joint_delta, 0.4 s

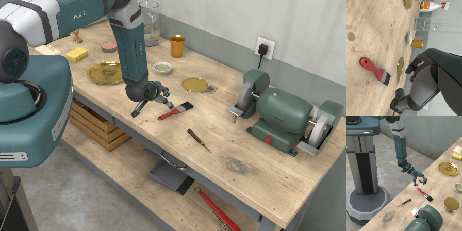R joints -57 80 91 -51 -59, 408 507 86, 72 17 -67, -19 98 4, 24, tips 17 20 106, 16 75 107, 6 43 74. Torso joints 894. Camera 334 -556 856, 6 78 -62, 100 -5 3

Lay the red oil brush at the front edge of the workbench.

R500491509500500501t500499501i500500500m500500500 T476
